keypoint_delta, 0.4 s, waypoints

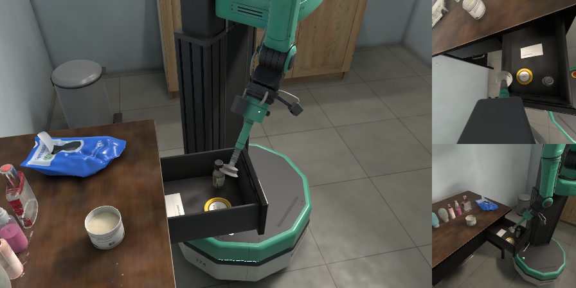R 25 597 573, -38 78 -50, -27 43 86, 40. Camera 1348, 0 67 75, 100 1 0

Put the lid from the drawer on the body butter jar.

R456495511552509496529507487
